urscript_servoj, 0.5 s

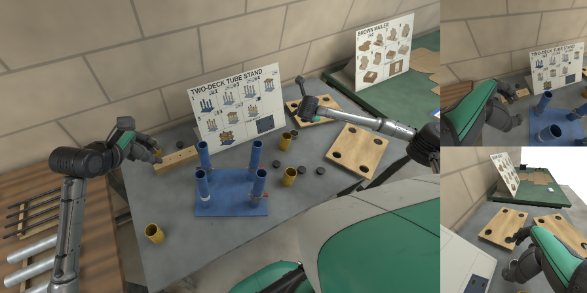R joints 81 60 -77 99 -144 93 -33, 607 -386 145, 56 0 -83, -12 -99 -9, 61, tips 15 9 124, 24 84 125, 7 84 125, -10 40 66, -21 39 60. L joints 63 54 -25 106 78 -84 47, 541 205 312, -7 -53 -85, -100 1 7, 30, tips 15 -24 124, 24 -69 125, 6 -69 125, -10 -40 66, -21 -39 60. Torso joints 214. Base. Camera 156 177 770, 57 -24 -79, -44 -90 -4
servoj([1.4150, 1.0460, -1.3491, 1.7196, -2.5055, 1.6163, -0.5685]) # right
rq_move(94) # right
set_thumb([0.015, 0.009, 0.124]) # right
set_index([0.024, 0.084, 0.125]) # right
set_middle([0.007, 0.084, 0.125]) # right
set_ring([-0.010, 0.040, 0.066]) # right
set_little([-0.021, 0.039, 0.060]) # right
servoj([1.0947, 0.9470, -0.4279, 1.8564, 1.3688, -1.4583, 0.8252]) # left
rq_move(176) # left
set_thumb([0.015, -0.024, 0.124]) # left
set_index([0.024, -0.069, 0.125]) # left
set_middle([0.006, -0.069, 0.125]) # left
set_ring([-0.010, -0.040, 0.066]) # left
set_little([-0.021, -0.039, 0.060]) # left
set_torso([0.214])
set_base([0.000, 0.000, 0.0000])

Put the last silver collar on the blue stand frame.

servoj([1.3509, 1.0396, -1.3784, 1.7043, -2.5489, 1.5577, -0.5126]) # right
rq_move(95) # right
servoj([1.1376, 0.8833, -0.5467, 1.7847, 1.1934, -1.4563, 0.8255]) # left
rq_move(175) # left
set_base([0.000, 0.000, -0.0005])
